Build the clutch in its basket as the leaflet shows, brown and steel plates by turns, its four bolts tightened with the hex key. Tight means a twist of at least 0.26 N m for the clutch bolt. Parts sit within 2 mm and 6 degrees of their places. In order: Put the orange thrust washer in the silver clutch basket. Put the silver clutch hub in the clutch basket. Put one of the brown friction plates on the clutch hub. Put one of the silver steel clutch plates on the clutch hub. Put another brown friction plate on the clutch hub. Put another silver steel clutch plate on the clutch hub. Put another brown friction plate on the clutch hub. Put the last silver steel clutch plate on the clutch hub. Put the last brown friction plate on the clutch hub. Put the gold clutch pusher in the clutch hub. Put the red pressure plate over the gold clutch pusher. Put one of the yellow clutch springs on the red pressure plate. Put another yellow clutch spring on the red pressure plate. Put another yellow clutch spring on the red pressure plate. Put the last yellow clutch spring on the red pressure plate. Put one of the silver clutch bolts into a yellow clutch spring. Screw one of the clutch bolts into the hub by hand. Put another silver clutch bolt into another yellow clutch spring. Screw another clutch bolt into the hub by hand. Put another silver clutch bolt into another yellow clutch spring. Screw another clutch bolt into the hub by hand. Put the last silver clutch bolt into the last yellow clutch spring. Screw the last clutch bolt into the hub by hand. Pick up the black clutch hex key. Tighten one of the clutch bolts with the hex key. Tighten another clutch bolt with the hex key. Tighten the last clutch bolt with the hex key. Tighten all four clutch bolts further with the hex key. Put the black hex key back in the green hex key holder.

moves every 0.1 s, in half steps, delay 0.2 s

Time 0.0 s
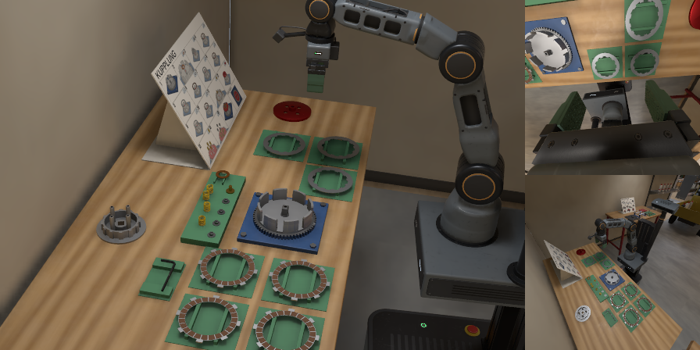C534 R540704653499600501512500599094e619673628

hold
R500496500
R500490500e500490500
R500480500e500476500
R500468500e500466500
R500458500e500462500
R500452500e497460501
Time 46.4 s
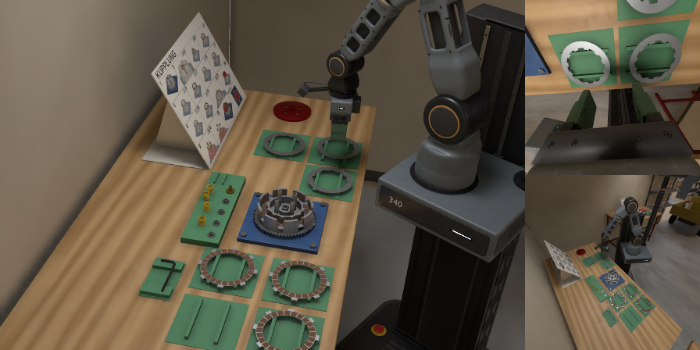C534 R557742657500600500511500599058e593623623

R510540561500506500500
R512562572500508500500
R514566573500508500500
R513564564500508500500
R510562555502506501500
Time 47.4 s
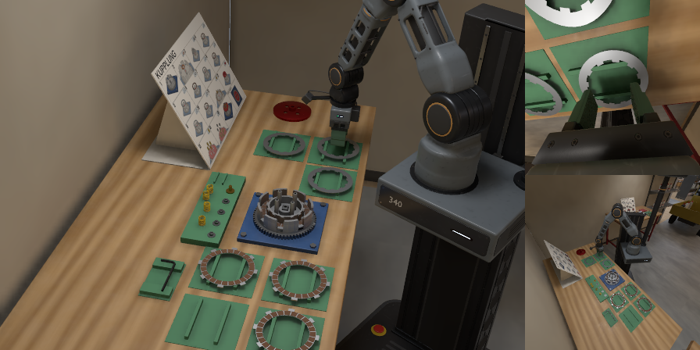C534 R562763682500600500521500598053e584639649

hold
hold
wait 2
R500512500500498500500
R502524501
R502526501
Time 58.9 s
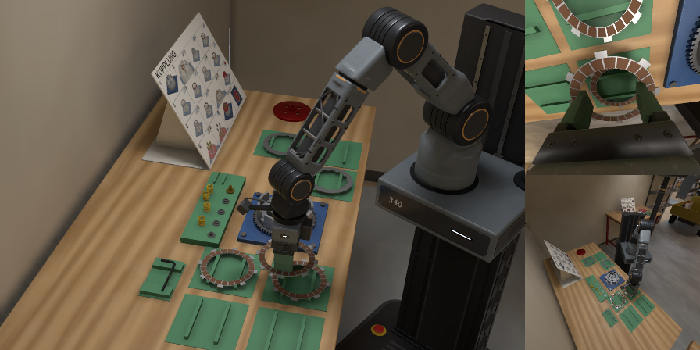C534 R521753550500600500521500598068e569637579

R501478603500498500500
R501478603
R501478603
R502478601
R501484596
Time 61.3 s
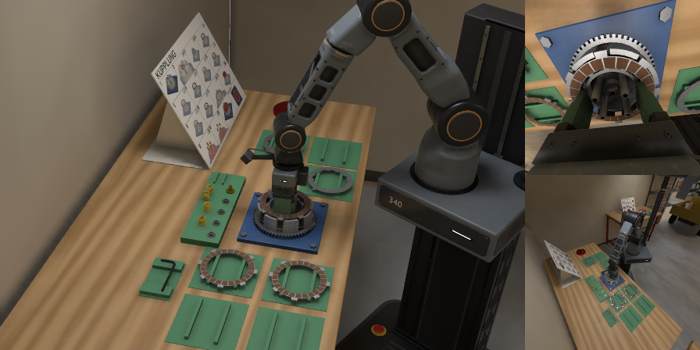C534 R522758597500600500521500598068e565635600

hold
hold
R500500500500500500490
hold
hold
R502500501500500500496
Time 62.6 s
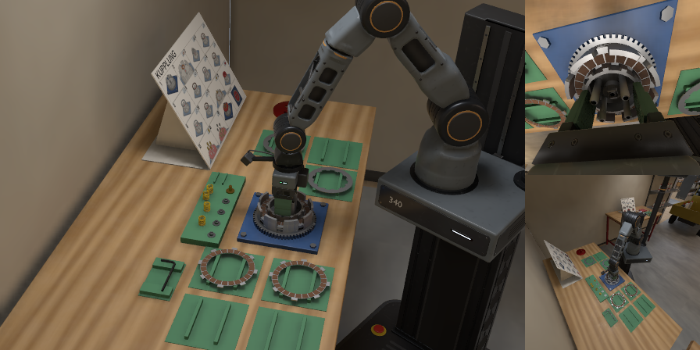C534 R522758597500600500521500598060e565635600

R501440520
R502438541500500500493
R502466571
R502500594
R502518607500502500500
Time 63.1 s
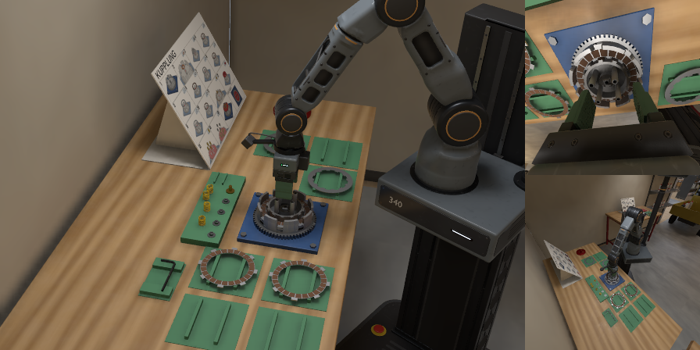C534 R522746604500600500521500598060e574628605

R503520608
R503518608
R502518607
R502520607
R503520608
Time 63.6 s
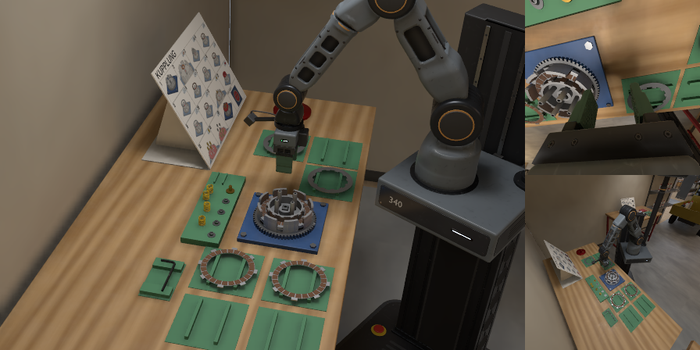C534 R523749633500600499522501598053e571632619

R503518608
R503518608500502500500
R502520607
R502520607
R503522603
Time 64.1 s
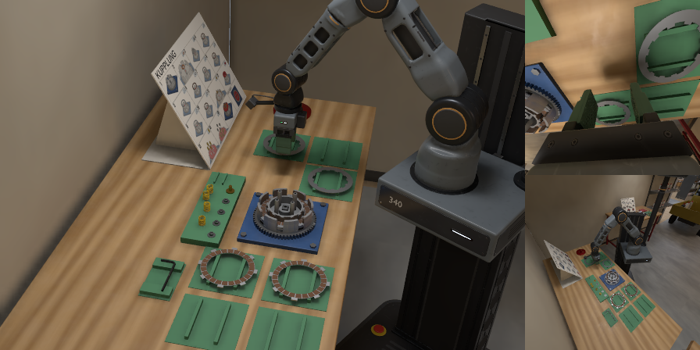C534 R524754659500600499522501597053e569638631

R503526591
R500532558
R499534525
R500522506
hold
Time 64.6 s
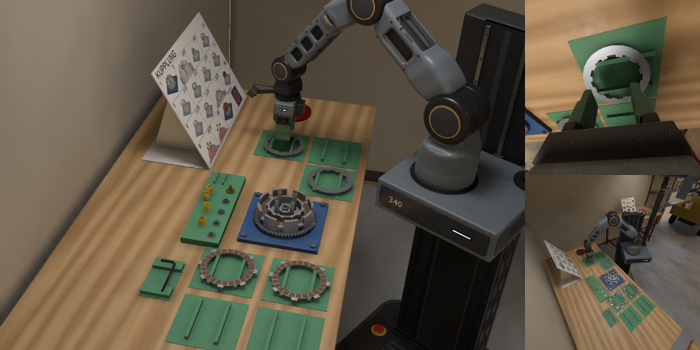C534 R524760684500600499523501597053e568649645

R500502500
hold
hold
hold
hold
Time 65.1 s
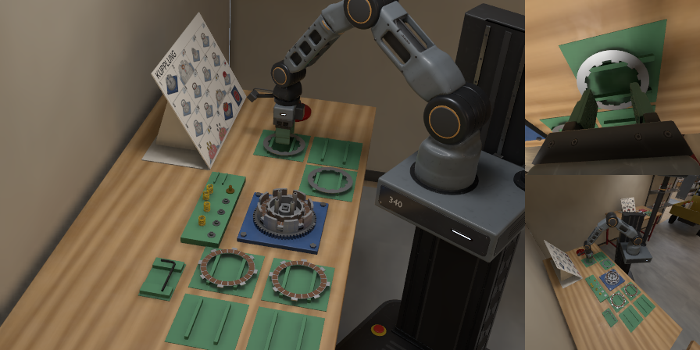C534 R524763684500600500522500597053e567651646

R500512500
R500524500
R499528502
R500524500502498501510
R500514500
R500506500500500500500
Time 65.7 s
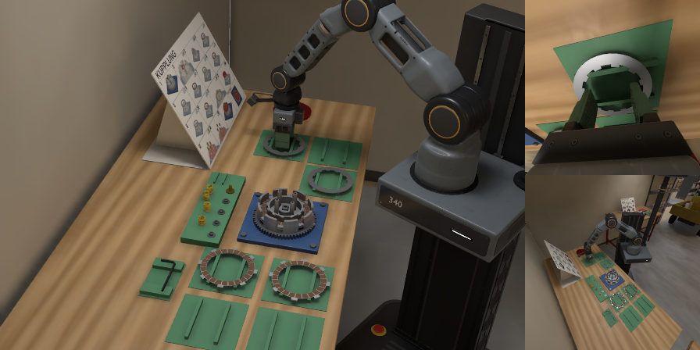C534 R524767685500600499522500597053e566654648

R500500500
hold
hold
R498496499
R499480496
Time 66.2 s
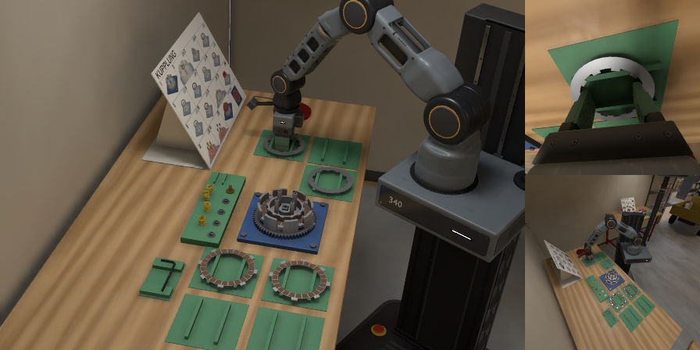C534 R524769685500600500522500598060e565655648

R500462483
R498456452
R497460420
R498466401
R498472395
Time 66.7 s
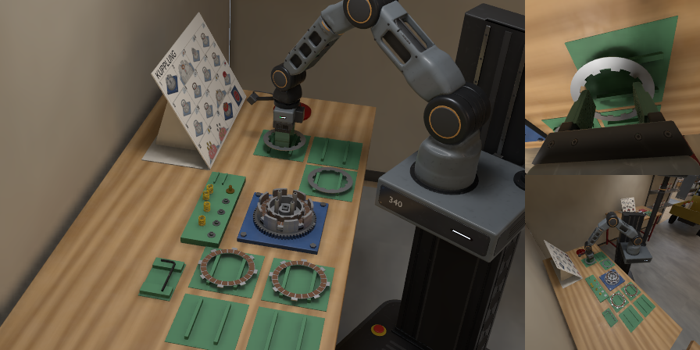C534 R524763680500600500522500598060e567649644

R498476393
R499476391
R497476392500498500500
R497476392
R497476392
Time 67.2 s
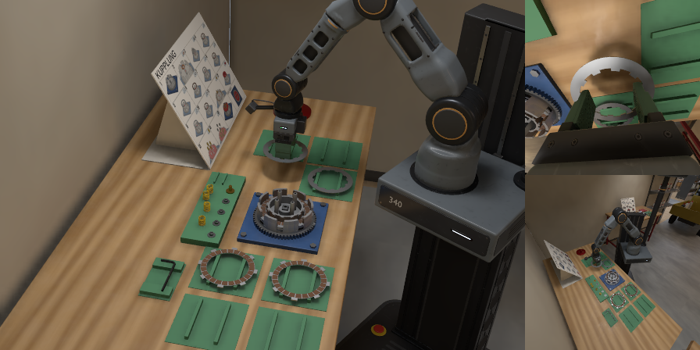C534 R523755651500600500522500598060e568637627

R497474392
R497474392
R497476392
R497476392499498497500
R497480397
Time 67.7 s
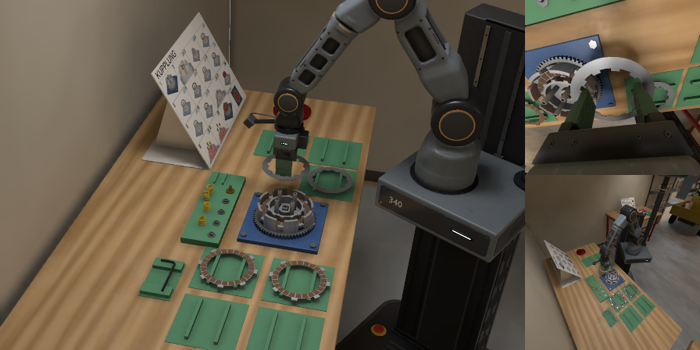C534 R523747619499600501521499598060e573629609

R496508422
R499536451
R498546476
R499540491
R500524500
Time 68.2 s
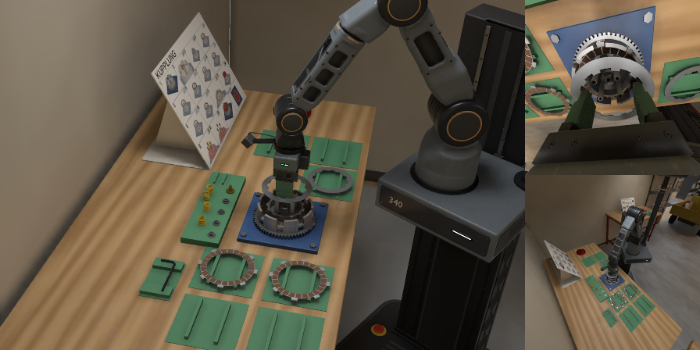C534 R522750598501600501520499598060e570631600

hold
hold
hold
hold
hold
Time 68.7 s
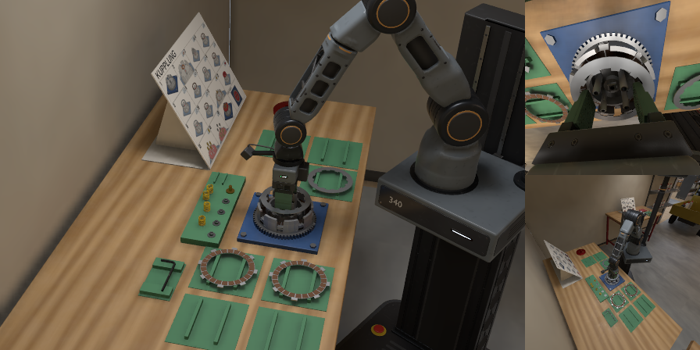C534 R522754597500600500520500598060e568633600

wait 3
R500510500
R501520498
R501520498
R500516500
hold
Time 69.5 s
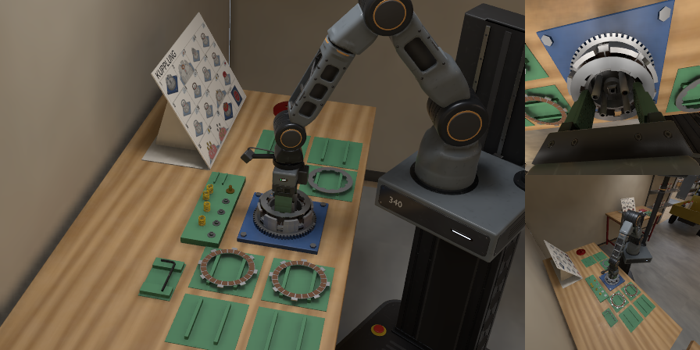C534 R522757597500600500520500598060e565635600

R500502500
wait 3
R500500500500500500490
R500500500499500502490
R500500500499500502490
hold
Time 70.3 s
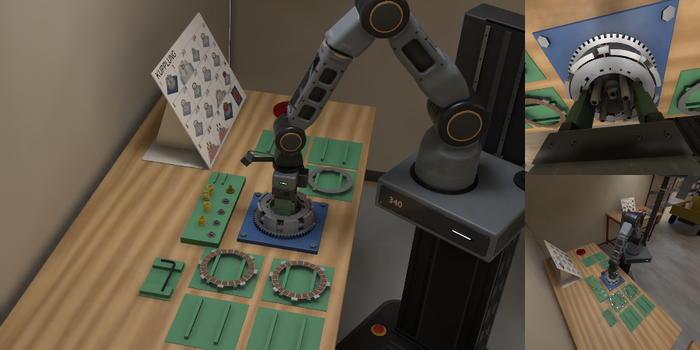C534 R522758597500600500520500598059e565635600

R500500500500500500503
hold
hold
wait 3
R500480500
R501460498
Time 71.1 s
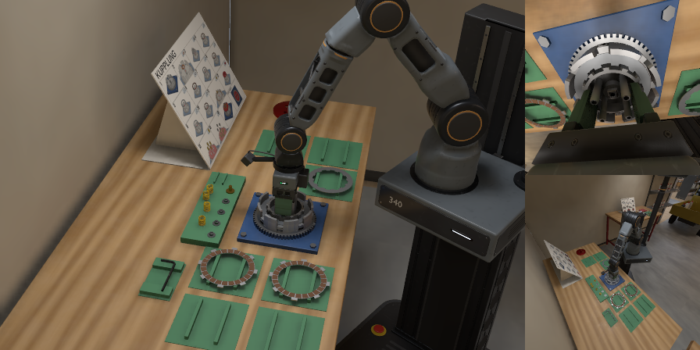C534 R522758597500600500520500598053e565635600

R501438492
R502432477501500498506
R507462447
R510502419
R511524404500500500500
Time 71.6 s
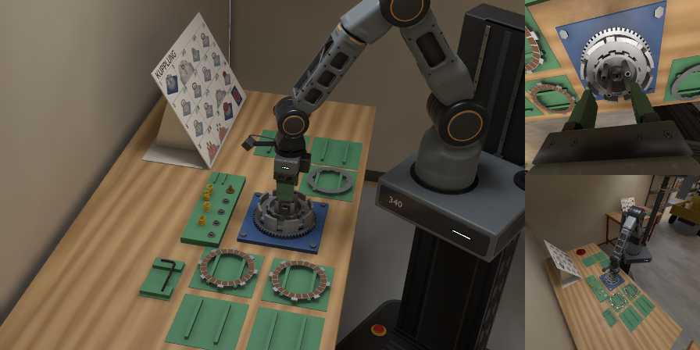C534 R523745591500600500520500598053e574628598

R511528404
R511528404
R511528404
R511528404
R511530406500500500500
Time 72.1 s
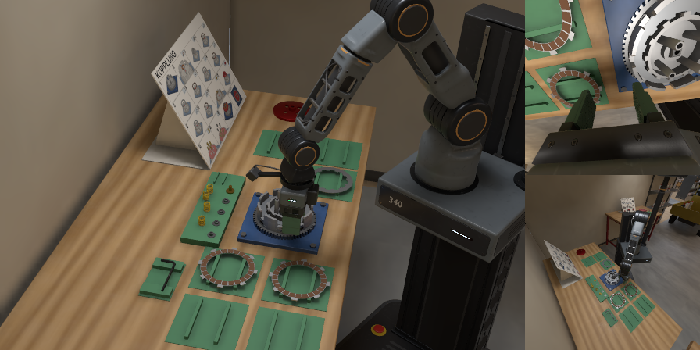C534 R526752565500600500520500598059e571633584

R510534414
R509538429
R505538457
R500534483
R499522496
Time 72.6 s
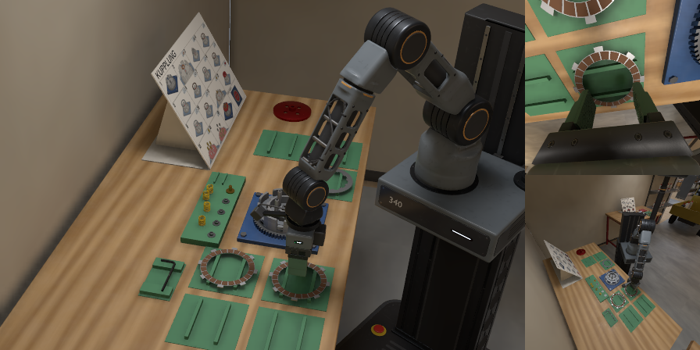C534 R529761545500600501520499598059e568641571

hold
hold
hold
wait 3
R500512500
R502524501
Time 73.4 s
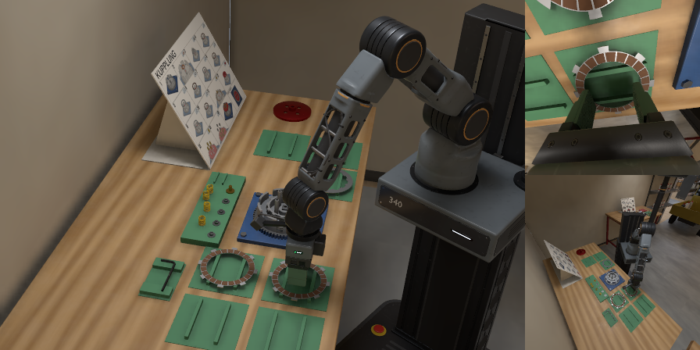C534 R529764544500600500520500598059e567643570

R502526501
R500520500500500500511
R500512500
hold
hold
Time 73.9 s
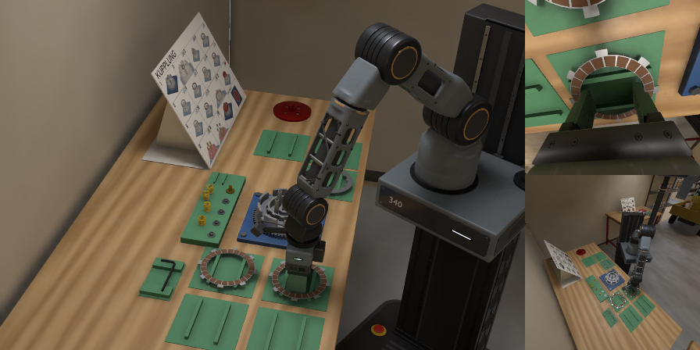C534 R529769544500600500520500598059e564646569

hold
hold
R500496500
R500478500
R499456504
R498438523
